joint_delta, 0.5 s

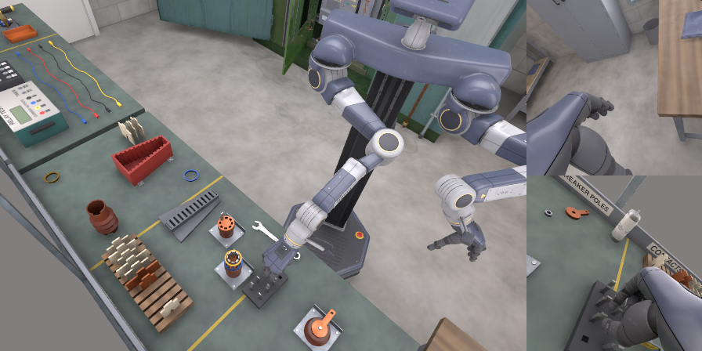R joints -53 74 106 71 -81 -29 3, 620 -128 88, 6 -3 -100, 91 -40 7, 4, tips 15 33 124, 15 61 126, 6 43 74, -10 40 66, -22 39 59. L joints 53 94 -93 109 76 -115 158, 410 309 249, 11 -5 -99, 23 -97 7, 96, tips 15 12 123, 21 -106 124, 4 -106 125, -13 -107 122, -28 -104 102. Torso joints 683. Base. Camera 1002 -67 1051, -59 -21 -78, -40 91 6

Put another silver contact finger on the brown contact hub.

R507473500465475511558501t500500500i500499500m500500499r500500500l500500500 L501500500501499501500500 B500500500
